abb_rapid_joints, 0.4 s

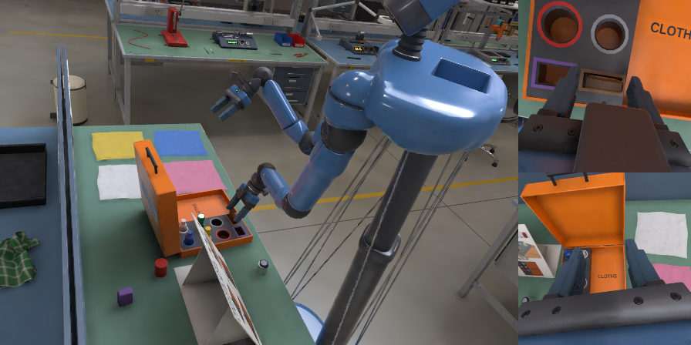R joints -3 26 107 44 -98 139, 609 -36 1251, 35 71 -61, 90 -44 1, 53. L joints -45 13 67 -29 -87 105, 441 11 875, 27 42 -87, 84 -55 0, 66. Torso joints 843. Base. Camera -118 1185 1978, 32 -76 -56, -85 -49 18
T_ROB_R: MoveAbsJ [-2.8,26.4,106.7,44.2,-98.1,139.3], vmax, fine, tool0;
T_ROB_R: g_MoveTo 53.4;
T_ROB_L: MoveAbsJ [-44.9,12.7,67.2,-29.3,-86.8,105.1], vmax, fine, tool0;
T_ROB_L: g_MoveTo 66.0;
Set_torso [843.1];
Set_base [0.0,0.0,0.0];

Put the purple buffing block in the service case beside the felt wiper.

T_ROB_R: MoveAbsJ [-2.9,26.4,106.7,44.1,-98.1,139.3], vmax, fine, tool0;
T_ROB_L: MoveAbsJ [-42.6,6.9,84.9,-29.5,-95.6,96.8], vmax, fine, tool0;
T_ROB_L: g_MoveTo 63.0;
Set_base [0.0,-0.1,0.0];
